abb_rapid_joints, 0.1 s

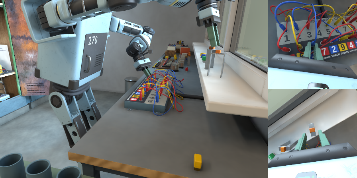R joints 116 17 -94 55 84 -87 57, 664 -181 295, 31 -13 -94, -33 -94 2, 41. L joints 87 43 -110 136 17 -72 86, 381 110 62, 61 -25 -76, -40 -92 -2, 11. Torso joints 496. Base. Camera 558 -946 347, -25 92 -32, 96 26 2
T_ROB_R: MoveAbsJ [116.0,16.9,-94.3,55.0,83.6,-86.9,56.9], vmax, fine, tool0;
T_ROB_R: g_MoveTo 40.8;
T_ROB_L: MoveAbsJ [87.4,43.2,-110.1,136.1,17.5,-71.9,86.0], vmax, fine, tool0;
T_ROB_L: g_MoveTo 11.1;
Set_torso [495.6];
Set_base [0.0,0.0,0.0];

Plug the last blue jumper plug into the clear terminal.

T_ROB_R: MoveAbsJ [116.3,16.8,-94.2,54.8,83.6,-87.0,56.7], vmax, fine, tool0;
T_ROB_L: MoveAbsJ [87.5,42.7,-111.6,134.6,17.2,-70.4,86.6], vmax, fine, tool0;
T_ROB_L: g_MoveTo 0.0;
Set_torso [494.3];
